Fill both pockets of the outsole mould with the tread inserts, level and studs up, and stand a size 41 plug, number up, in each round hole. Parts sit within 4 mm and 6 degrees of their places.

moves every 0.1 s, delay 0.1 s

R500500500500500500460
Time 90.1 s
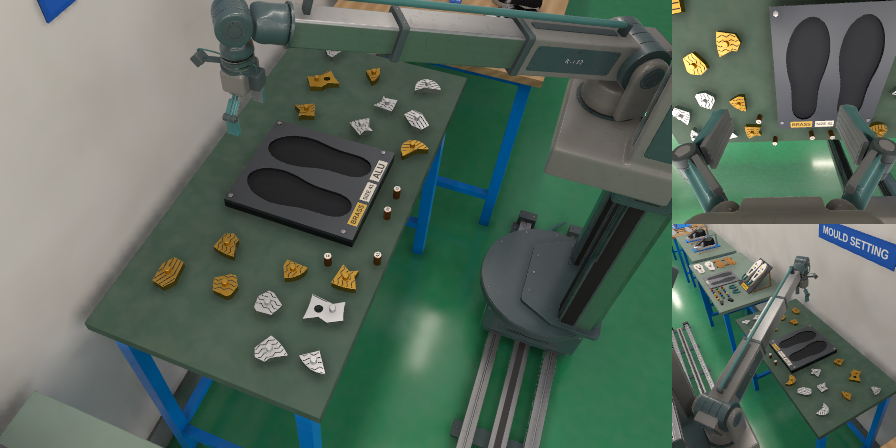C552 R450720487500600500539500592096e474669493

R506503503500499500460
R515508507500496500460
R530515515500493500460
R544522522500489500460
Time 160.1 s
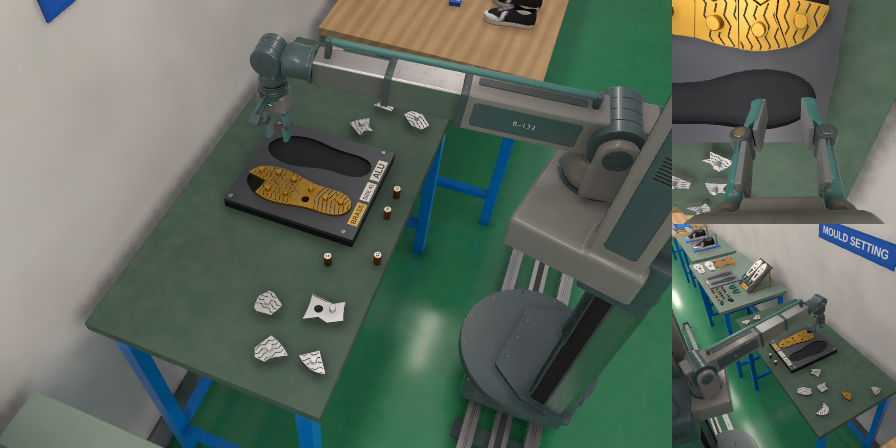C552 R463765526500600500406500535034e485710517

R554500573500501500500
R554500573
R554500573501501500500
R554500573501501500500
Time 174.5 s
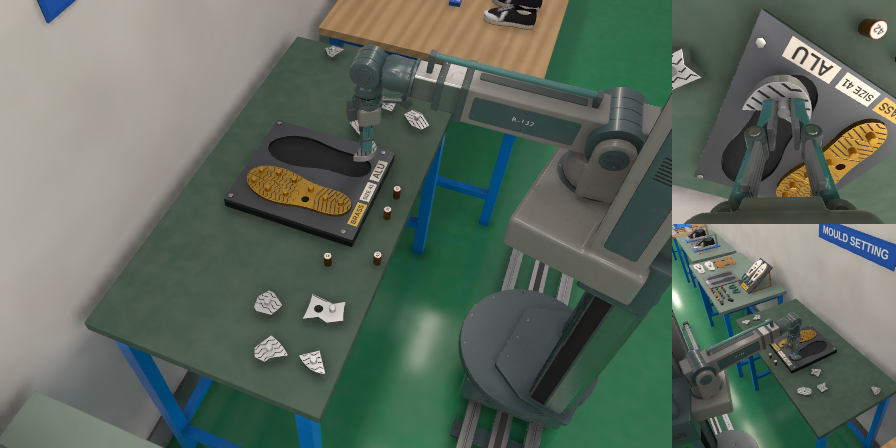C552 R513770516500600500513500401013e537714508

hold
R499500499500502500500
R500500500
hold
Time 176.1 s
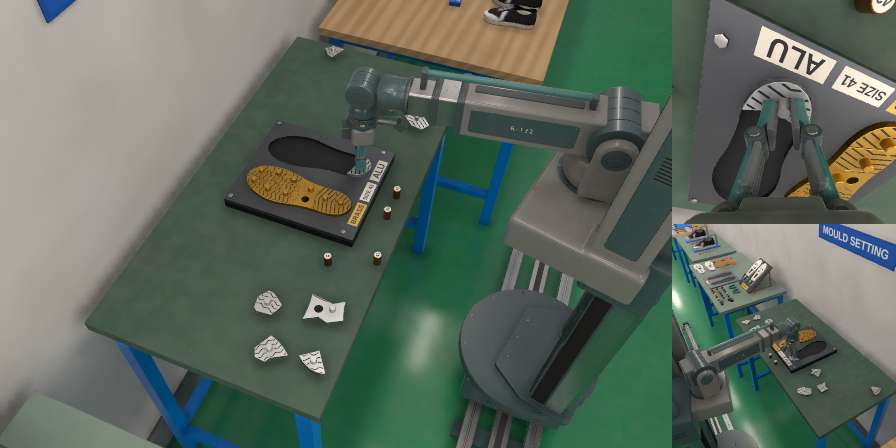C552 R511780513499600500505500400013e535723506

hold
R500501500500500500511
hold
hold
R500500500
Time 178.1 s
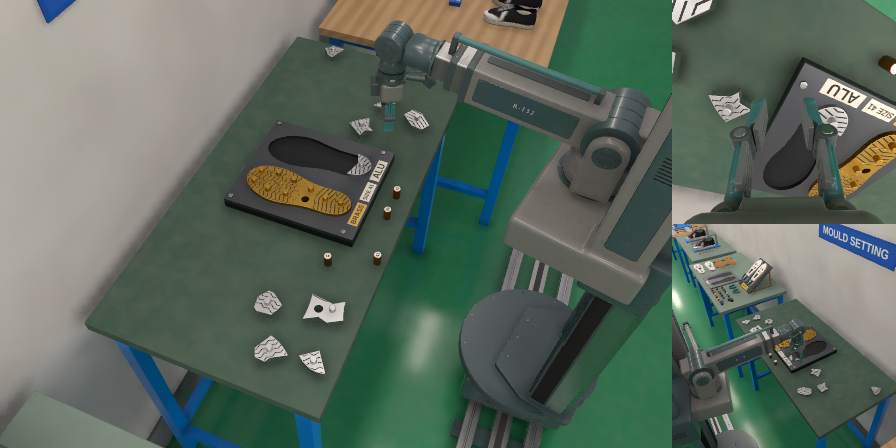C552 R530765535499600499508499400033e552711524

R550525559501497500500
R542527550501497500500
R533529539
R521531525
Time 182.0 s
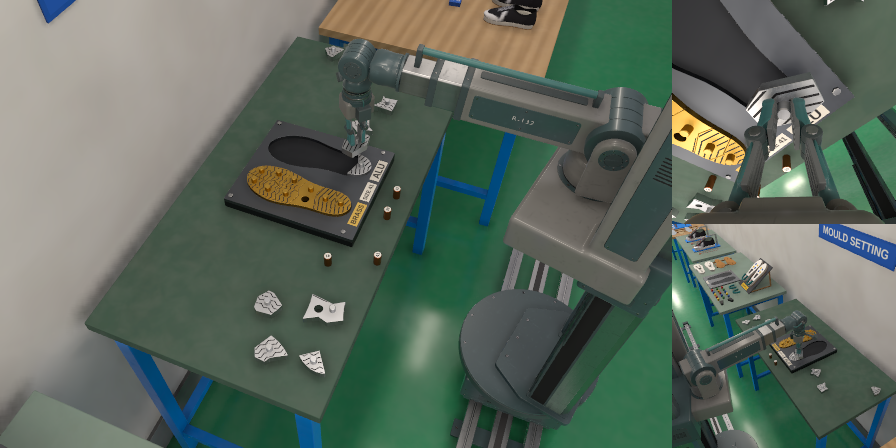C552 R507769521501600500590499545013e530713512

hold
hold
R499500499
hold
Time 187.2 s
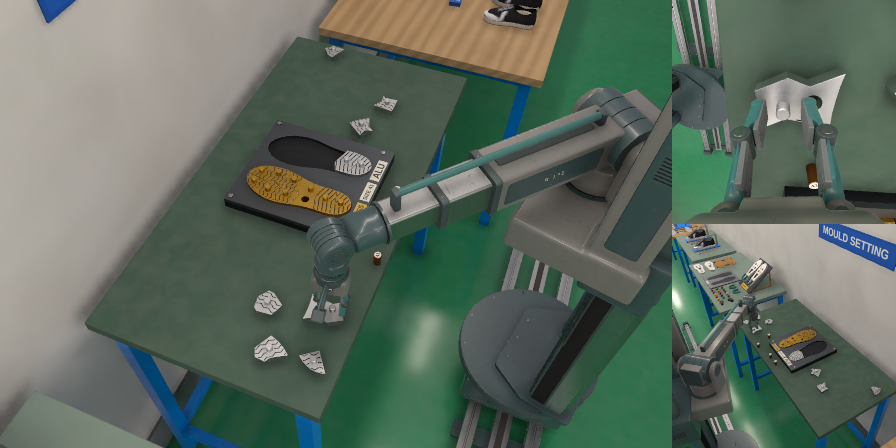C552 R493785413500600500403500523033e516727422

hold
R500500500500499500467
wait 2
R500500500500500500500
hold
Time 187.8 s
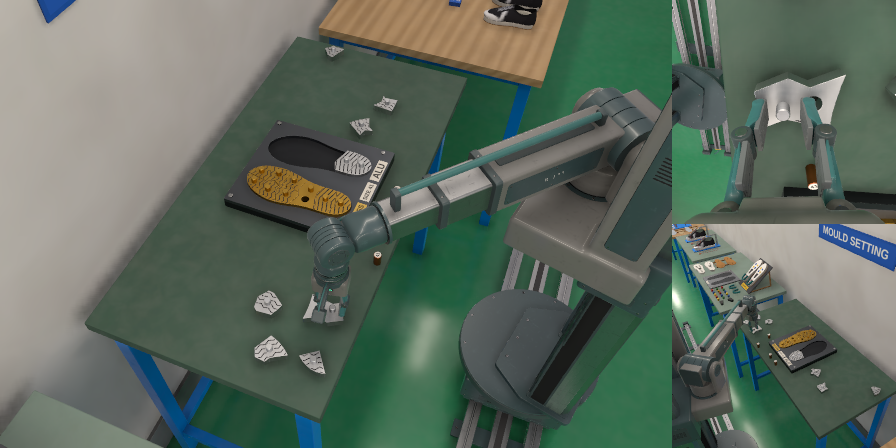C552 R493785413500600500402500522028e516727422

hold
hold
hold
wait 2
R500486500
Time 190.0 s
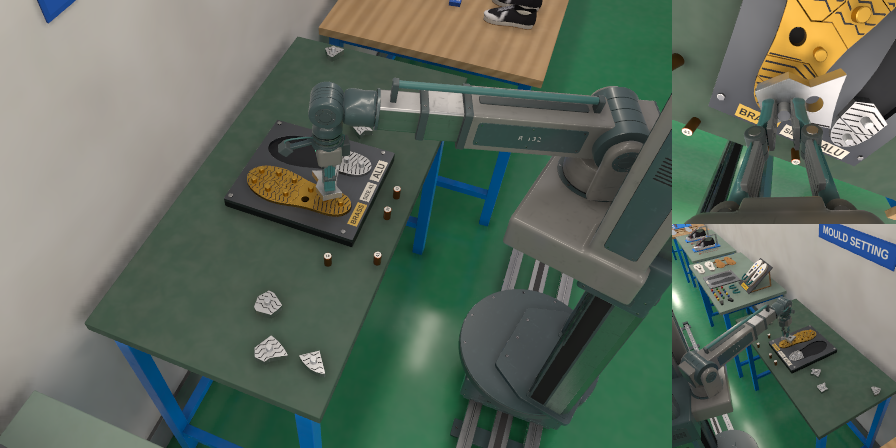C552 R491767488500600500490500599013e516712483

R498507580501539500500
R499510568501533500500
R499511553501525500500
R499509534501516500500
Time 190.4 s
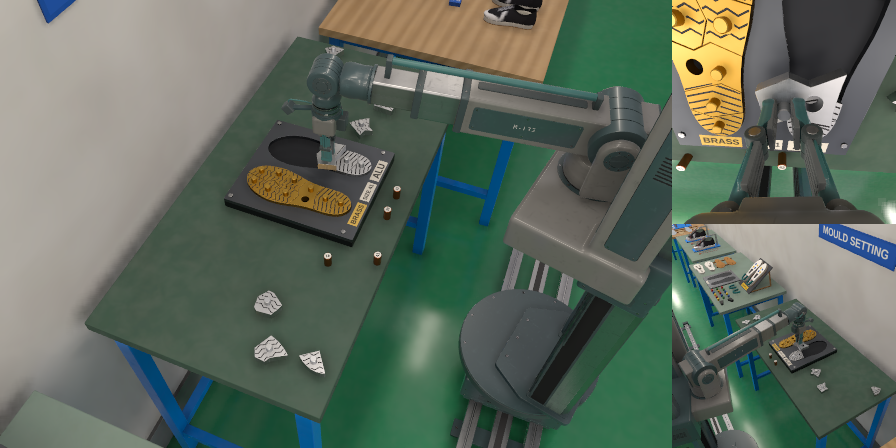C552 R491769512500600499530500595013e515713504

hold
hold
hold
hold
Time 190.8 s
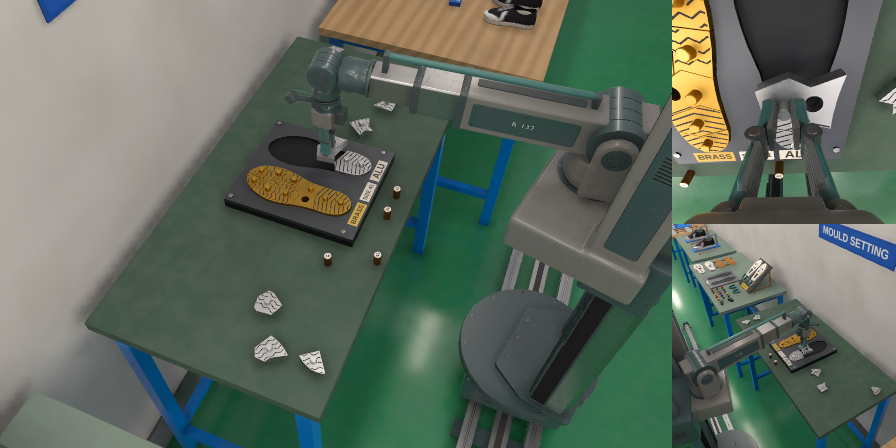C552 R491771518500600500540500592013e515715511

R500507500
R500513500
R500518500
R500518500
R500518500
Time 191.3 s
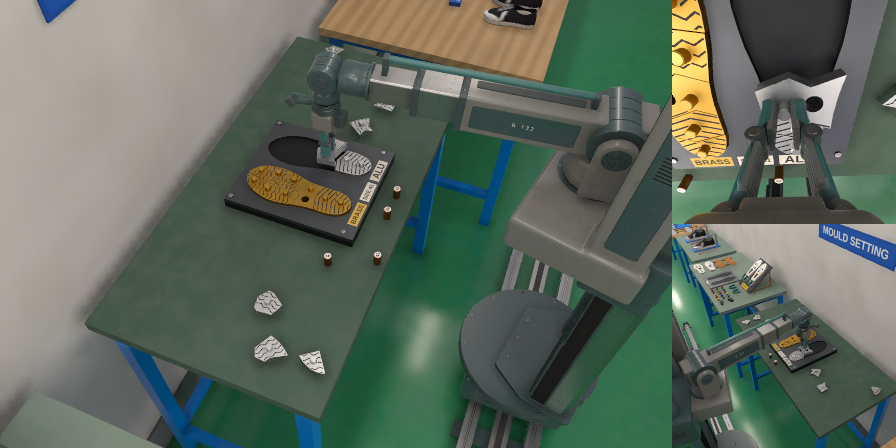C552 R491774518500600500539500592013e515718511

R500517500
R500513500
hold
hold
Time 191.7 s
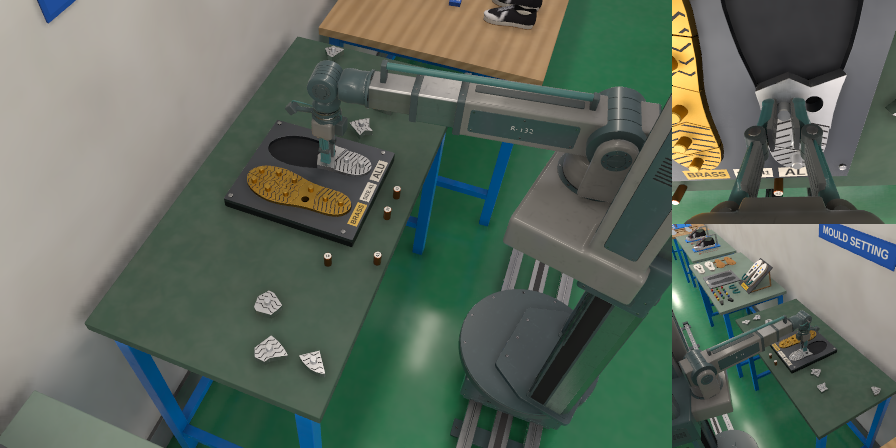C552 R491780518500600500539500592013e515723511

hold
hold
hold
R500500500500500500511
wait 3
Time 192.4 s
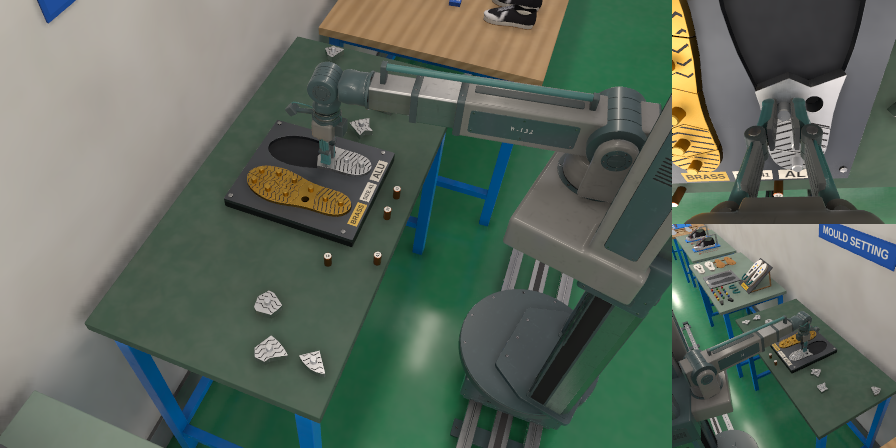C552 R491780518500600500539500592013e515723511

hold
hold
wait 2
R500488500
R501475501500500500509
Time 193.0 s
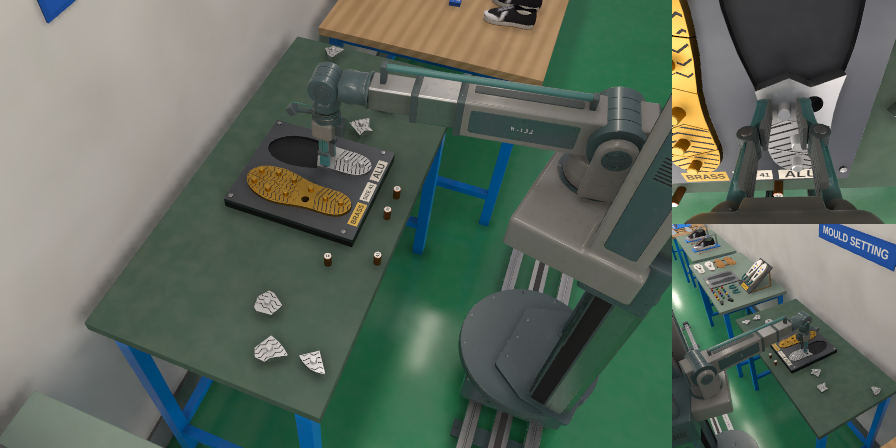C552 R491780518500600500539500592024e515723511

R506464509500502500500
R513461519500504500500
R523467534500508500500
R532475546500512500500
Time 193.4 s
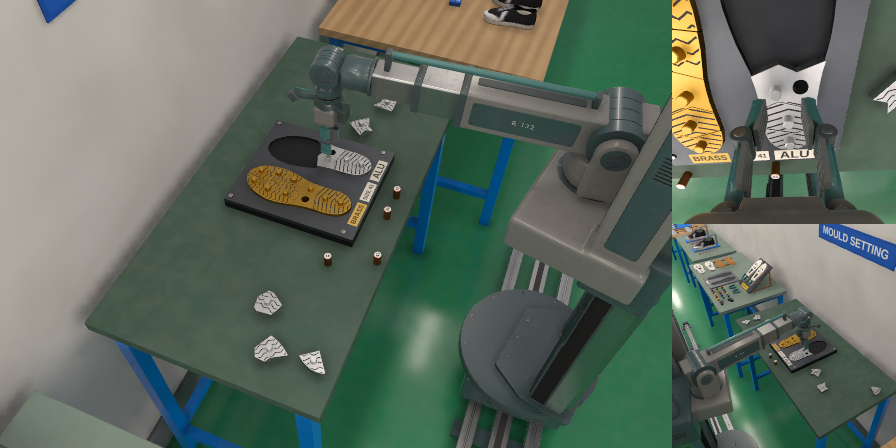C552 R493770521500600500542500591033e516715513

R539485555500514500500
R543493561500516500500
R545497564500516500500
R546500565500517500500
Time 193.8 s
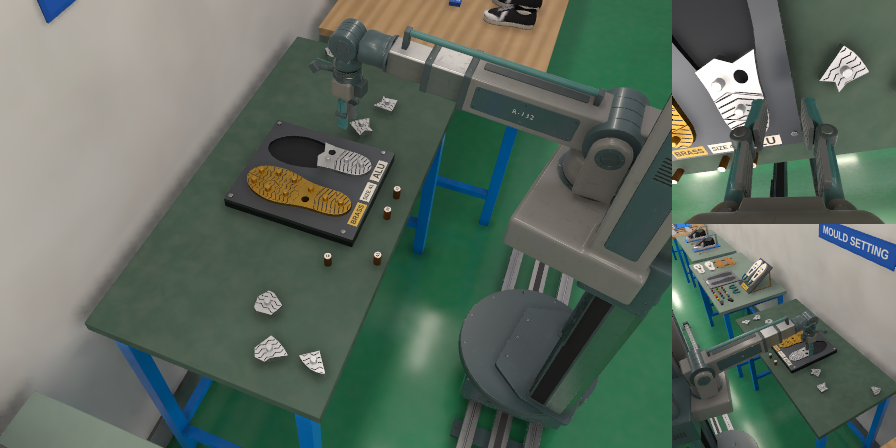C552 R505765538500600500555500584033e526710526

R546507565500517499500
R546515564500517499500
R544522563501516499500
R542525560501515500500
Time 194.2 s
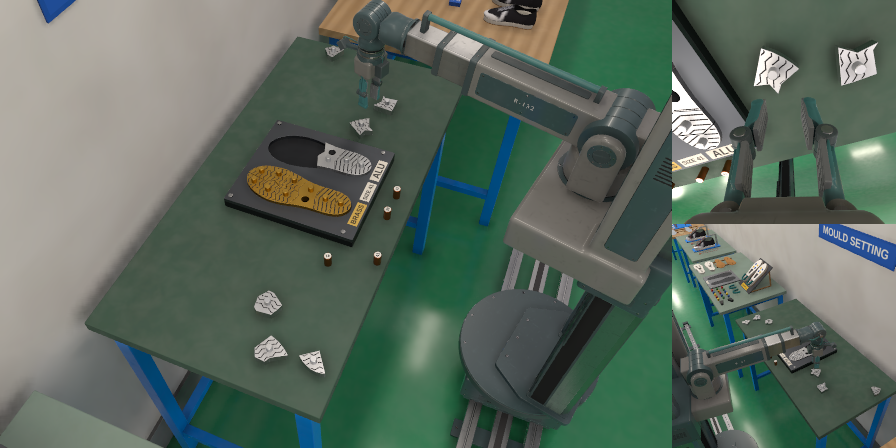C552 R519767559500600499569501572033e538711543

R536527551501513500500
R528528540501510500500
R518530525
R509531513
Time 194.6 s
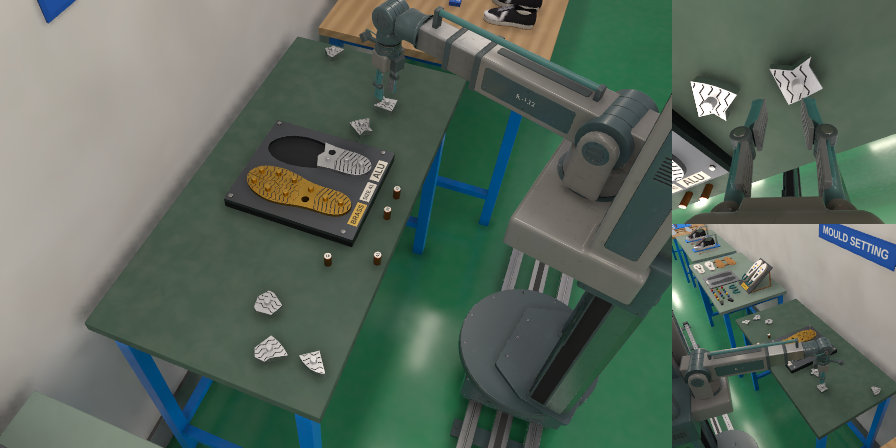C552 R530776574500600499578500562033e548718557

R504527504
R501522501500501500500
hold
R500507500
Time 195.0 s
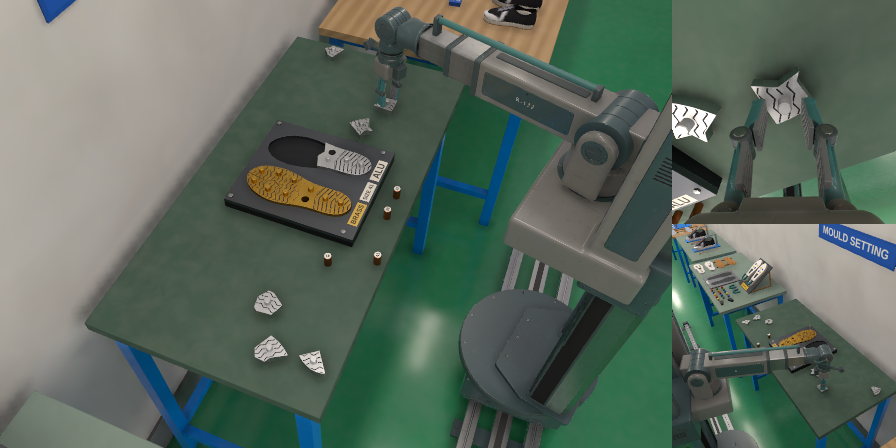C552 R532784576500600500579500561033e550726559

hold
hold
hold
R500500500500500500467
hold
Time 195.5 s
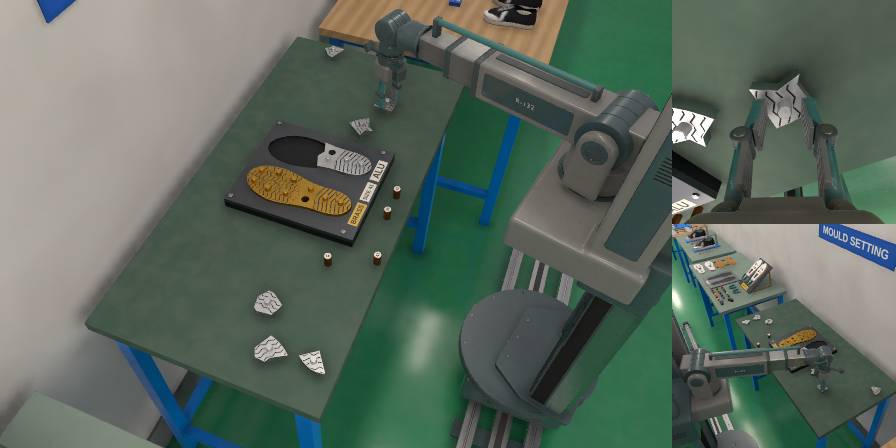C552 R532785576500600500580500560033e550727559

hold
hold
hold
hold
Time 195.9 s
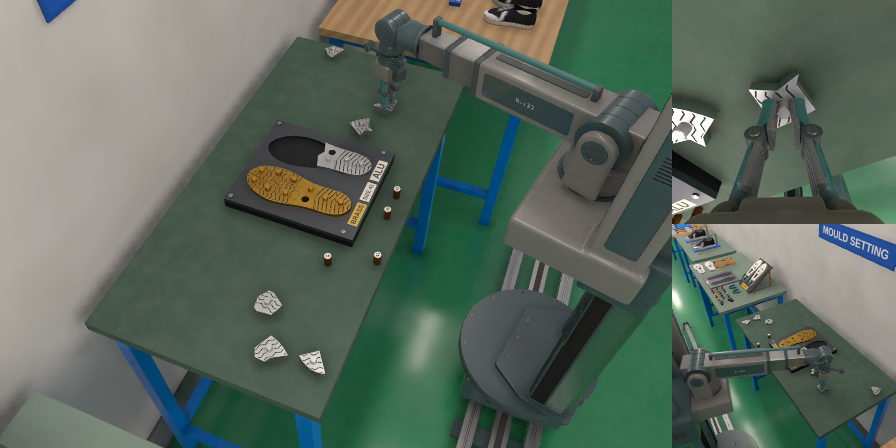C552 R532785576500600500580500560013e550727559

hold
hold
R500486500
R499472499500501500500
R492461491500506500500
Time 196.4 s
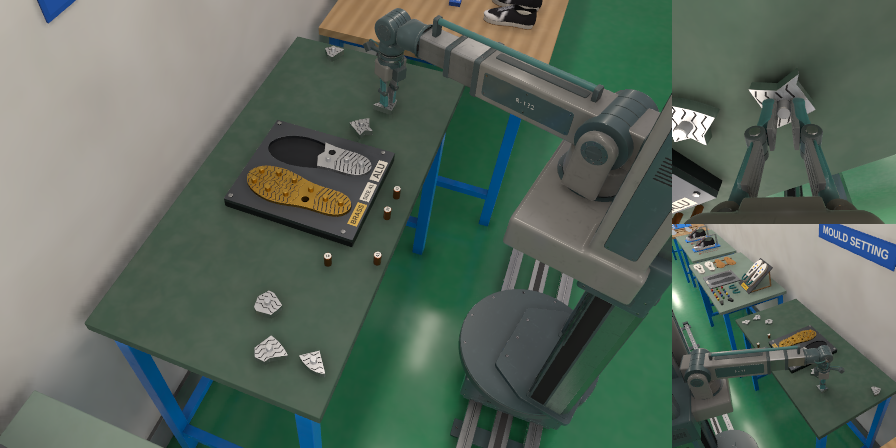C552 R532784576500600500580500560013e550726559

R483459481500512499500
R469463467500521499500
R457469455500529500500
R449478446500536500500
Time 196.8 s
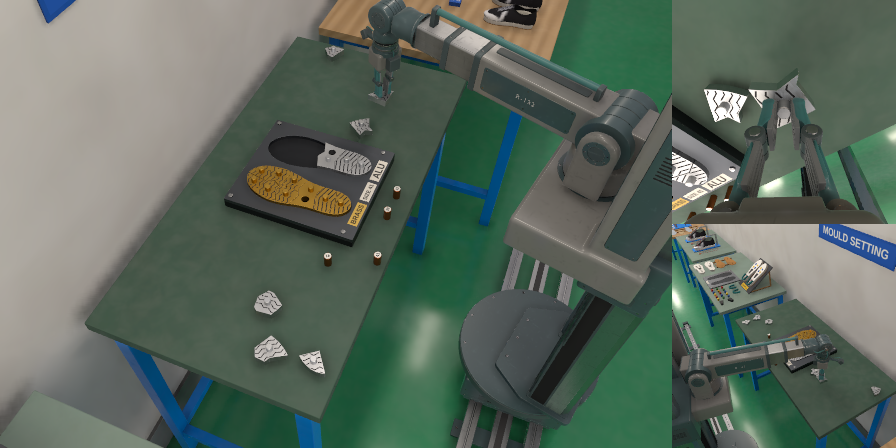C552 R526771570501600500588499548013e546717555

R444486440500540500500
R442493438500542500500
R441497437500542501500
R440500436499542501500
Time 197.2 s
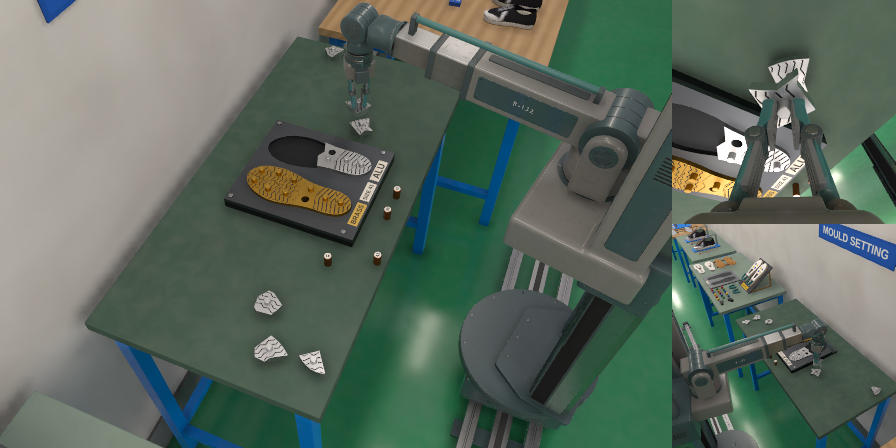C552 R508767552501600500600499508013e531712541

R440501436499542501500
R442504438499542501500
R445507441500540501500
R454511450500534501500
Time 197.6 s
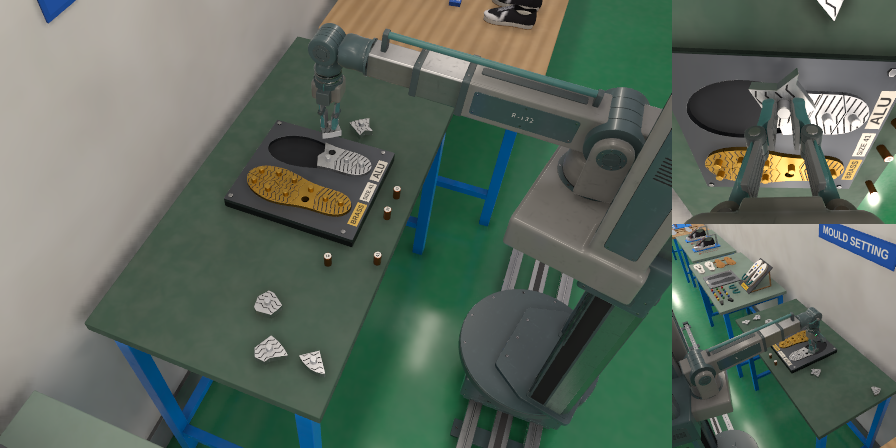C552 R490767532500600500593500464013e515712525

R464512461500526500500
R477509475499517500500
hold
hold
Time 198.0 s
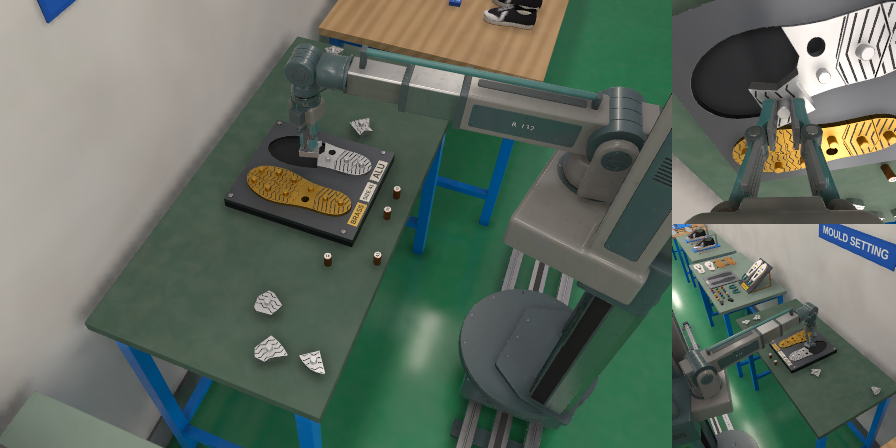C552 R479771520500600500580500440013e503715514

hold
hold
hold
R500507500
R500514500
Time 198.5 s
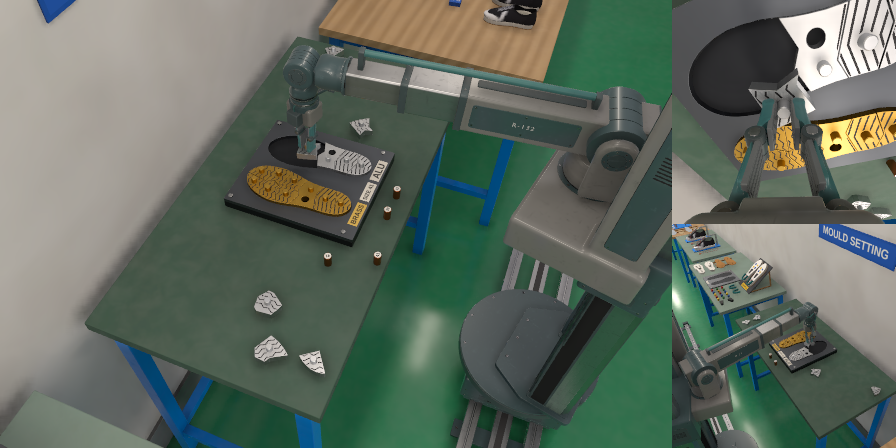C552 R478771520500600499579499438013e502715513

R500518500
R500519500
R500518500
R500517500
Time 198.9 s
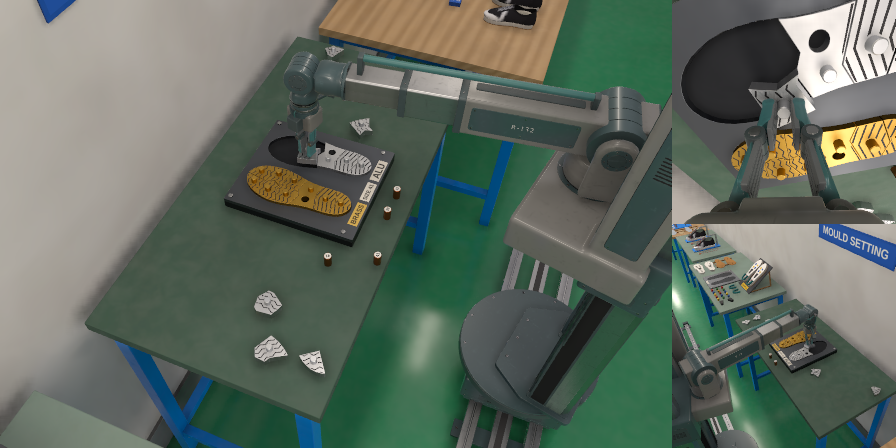C552 R478776520500600499579499438013e502719513

R500513500
hold
hold
hold
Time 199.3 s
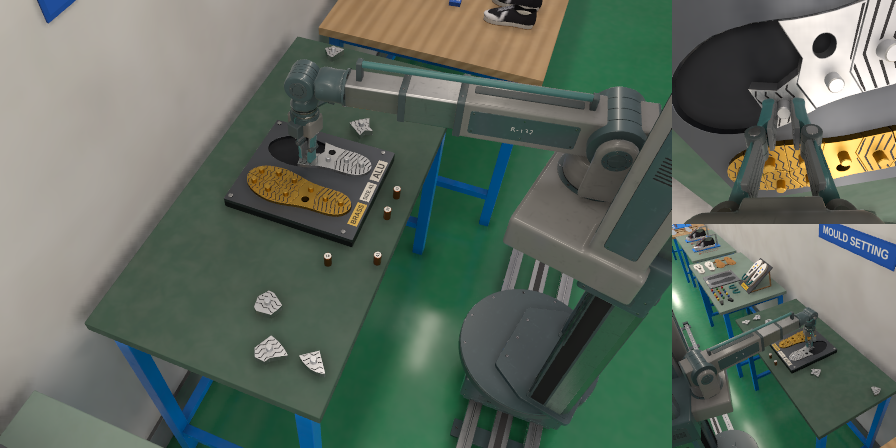C552 R478780520500600499579499438013e502723513

R500501500500500500511
hold
hold
hold
hold
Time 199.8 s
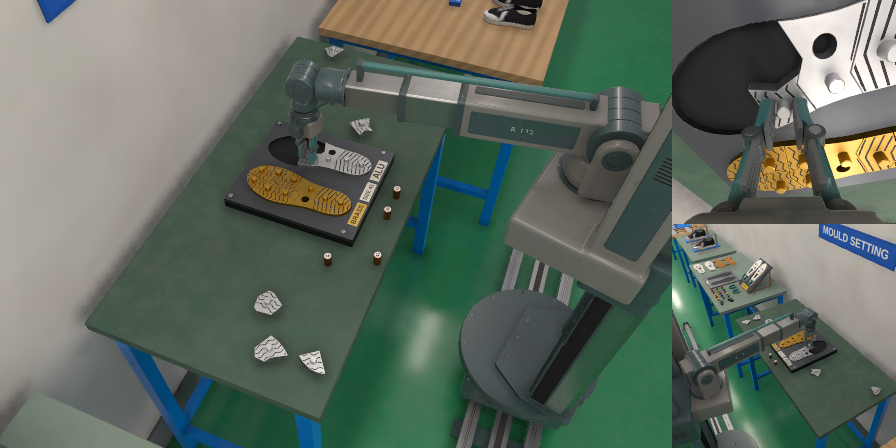C552 R478781520500600499579500438023e502723513

hold
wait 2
R500487501
R499474499500500500509
R498463489
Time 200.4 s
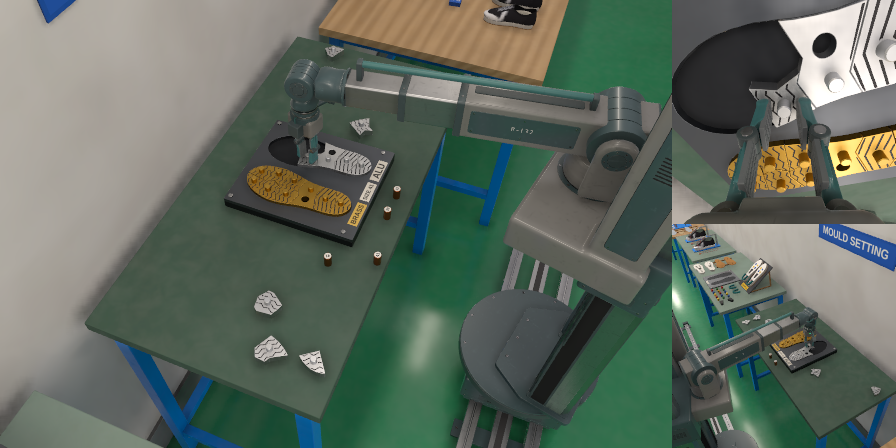C552 R478779520500600499579500438024e502723513

R496461475500501500500
R492467456
R489475441
R486485428500502500500
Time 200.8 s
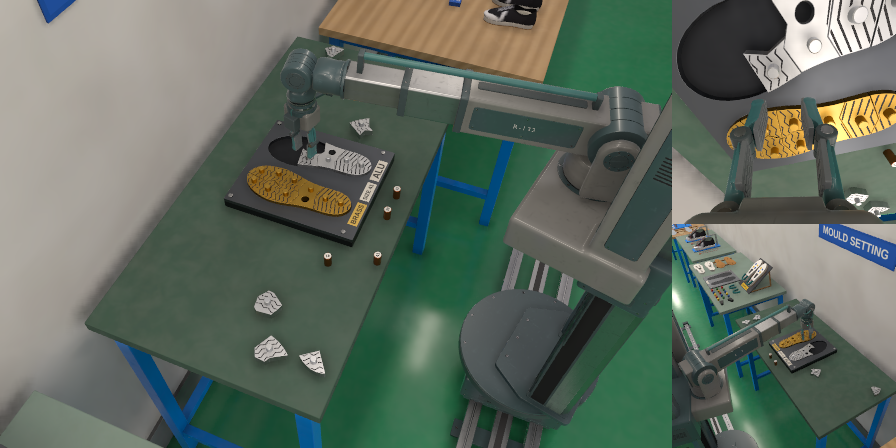C552 R476768511500600499578500438033e501713508

R485493421
R484498417500502500500
R484499416500502500500
R484500415
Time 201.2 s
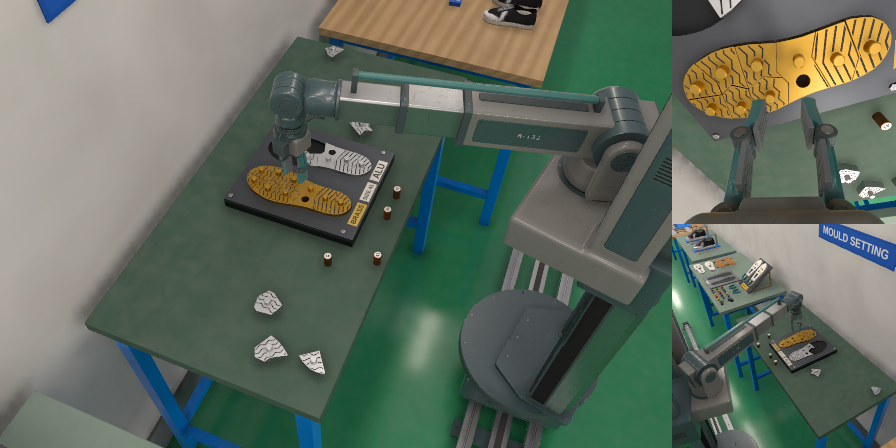C552 R471765487500600500577500436033e497710488

R485500415499502500500
R485500415499502500500
R485501416
R484508416499502500500
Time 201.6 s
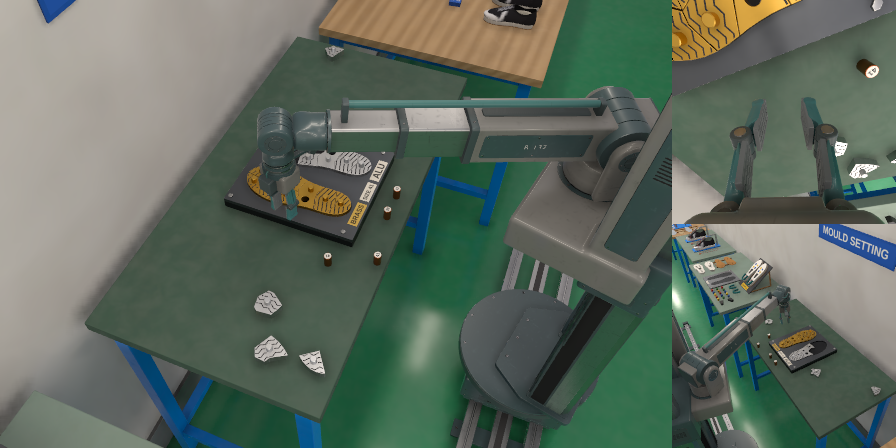C552 R466765460500600500576500434033e492710465

R484515416
R485522418499502500500
R486524422
R488526434
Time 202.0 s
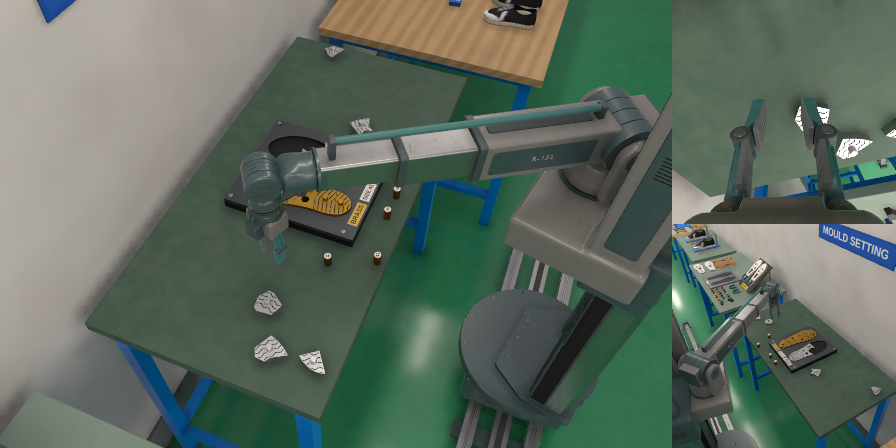C552 R461770434500600500574500433033e486713443

R491528448500501500500
R494531468
R497531483
R499528494
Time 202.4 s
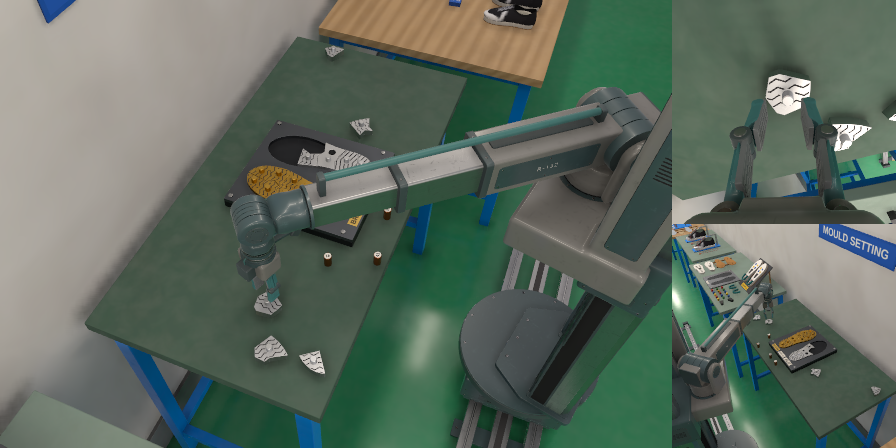C552 R458778419500600500574500432033e482720427

R500521498
R500513500
R500507500
hold
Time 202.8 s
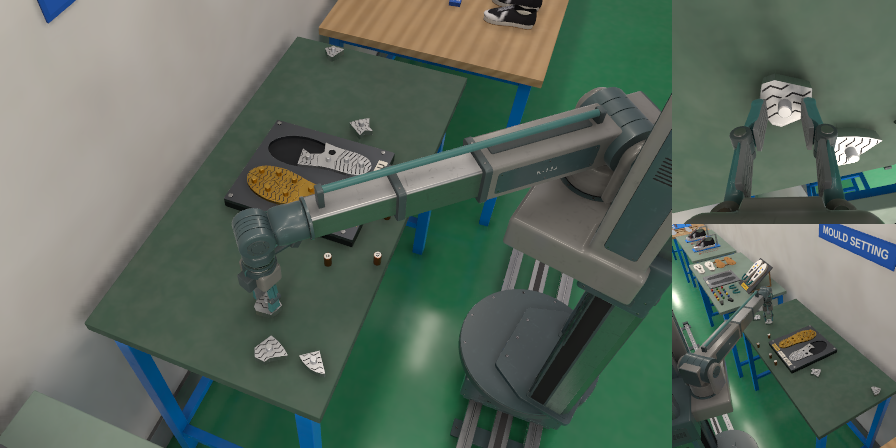C552 R458785418500600500574500432033e482727425

hold
hold
R500500500500500500467
hold
hold
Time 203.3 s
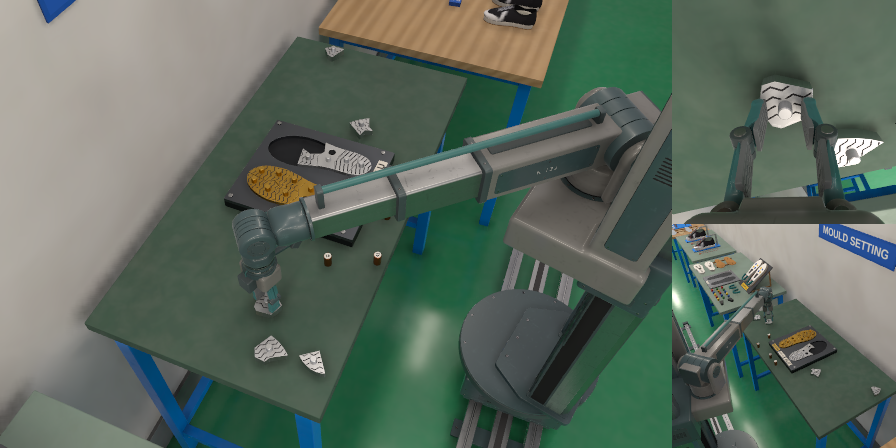C552 R458785418500600500574500432031e482727425

hold
hold
hold
hold
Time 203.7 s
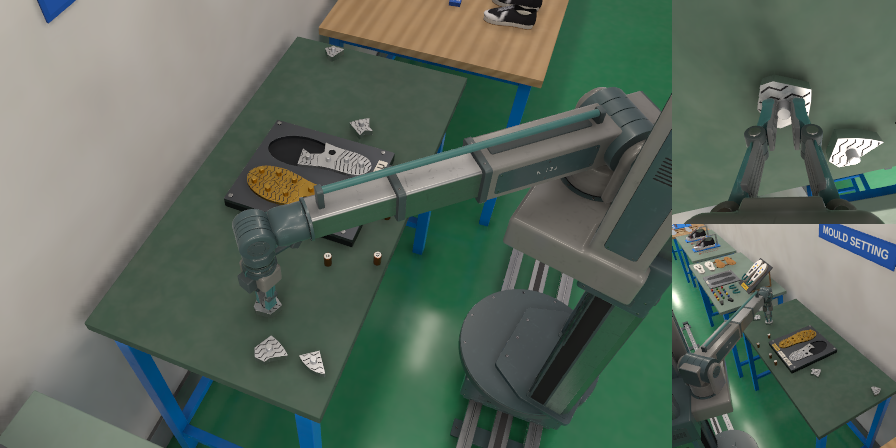C552 R458785418500600500574500432013e482727425

hold
R500486500
R500472502
R503461511500495500500
R506459524500489500500
R509462543500480500500
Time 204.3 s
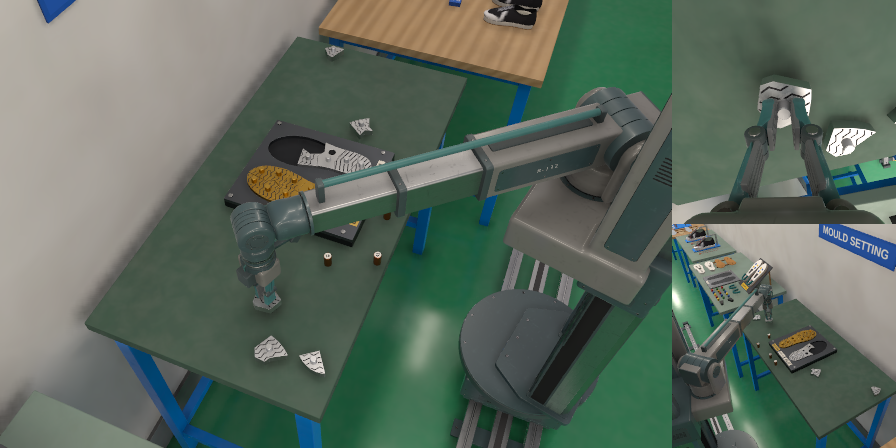C552 R458779418500600500574500433013e482722426

R512469559500473500500
R515478571500468500500
R517487577500465500500
R518493581500463500500
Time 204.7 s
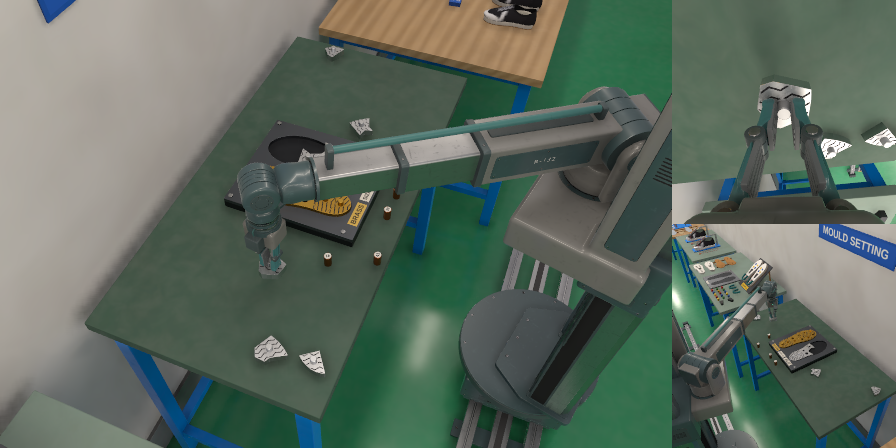C552 R462769434500600499589500453013e486713440

R518496582500462500500
R518498583500462500500
R518499582501462500500
R518500582501462500500
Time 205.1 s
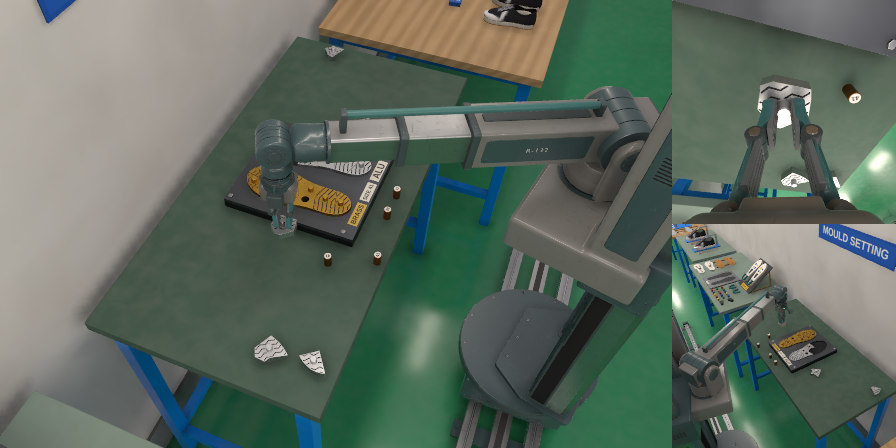C552 R467767460500600499600500492013e492711462

R518500582501461500500
R518500583501461500500
R518500583500461500500
R518500582500462500500
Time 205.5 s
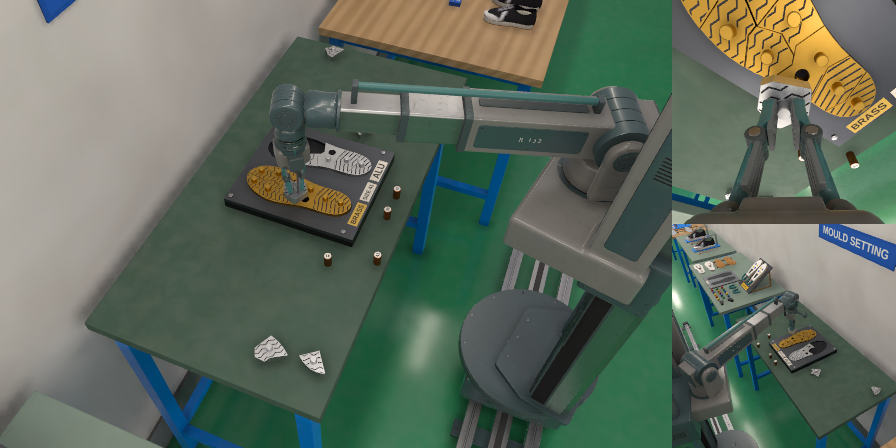C552 R473767486500600499594500533013e498711484

R517501582500462500500
R517504580501463500500
R516507576501465500500
R514510564501470500500
